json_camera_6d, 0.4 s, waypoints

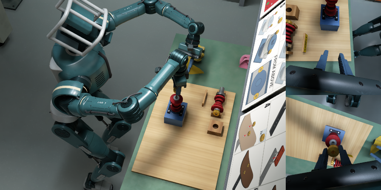R 153 -26 1794, 3 60 80, -22 -78 59, 30. L 208 -131 1975, -22 89 39, -89 -35 31, 31. Base. Camera 2521, -4 -59 -80
{"right": {"position": [0.153, -0.026, 1.794], "rotation": [-0.975, 0.192, -0.110, -0.219, -0.777, 0.590], "gripper": 0.030}, "left": {"position": [0.208, -0.131, 1.975], "rotation": [-0.411, 0.282, -0.867, -0.885, -0.351, 0.305], "gripper": 0.031}, "base": [0.000, 0.000, 0.000]}

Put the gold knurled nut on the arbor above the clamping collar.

{"right": {"position": [0.152, -0.007, 1.817], "rotation": [-0.975, 0.192, -0.108, -0.218, -0.777, 0.590], "gripper": 0.021}, "left": {"position": [0.208, -0.130, 1.974], "rotation": [-0.404, 0.284, -0.869, -0.889, -0.345, 0.301], "gripper": 0.031}, "base": [0.000, 0.000, 0.000]}
